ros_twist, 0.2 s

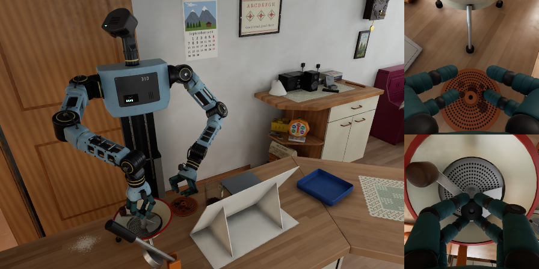R 556 -123 1055, 0 0 -100, -27 96 0, 5, tips 19 -10 130, 19 11 130, -19 10 130, -19 -11 130. L 439 55 980, 39 -64 -66, -85 -52 0, 32, tips 19 25 109, 19 -24 109, -19 -24 109, -19 25 109. Base. Camera 1368 -198 1765, -83 34 -45, 40 92 -4

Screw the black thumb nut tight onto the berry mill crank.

right_twist: {linear: {x: -0.002, y: 0.001, z: -0.002}, angular: {x: 0.00, y: 0.00, z: -2.04}}
right_gripper: {position: 0.000}
right_thumb: {thumb_x: 0.000, thumb_y: 0.000, thumb_z: 0.000}
right_index: {index_x: 0.000, index_y: 0.000, index_z: 0.000}
right_middle: {middle_x: 0.000, middle_y: 0.000, middle_z: 0.000}
right_ring: {ring_x: 0.000, ring_y: 0.000, ring_z: 0.000}
left_twist: {linear: {x: 0.000, y: 0.000, z: 0.000}, angular: {x: 0.00, y: 0.00, z: 0.00}}
left_gripper: {position: 0.032}
left_thumb: {thumb_x: 0.000, thumb_y: 0.000, thumb_z: 0.000}
left_index: {index_x: 0.000, index_y: 0.000, index_z: 0.000}
left_middle: {middle_x: 0.000, middle_y: 0.000, middle_z: 0.000}
left_ring: {ring_x: 0.000, ring_y: 0.000, ring_z: 0.000}
cmd_vel: {linear: {x: 0.000, y: 0.000}, angular: {z: 0.00}}
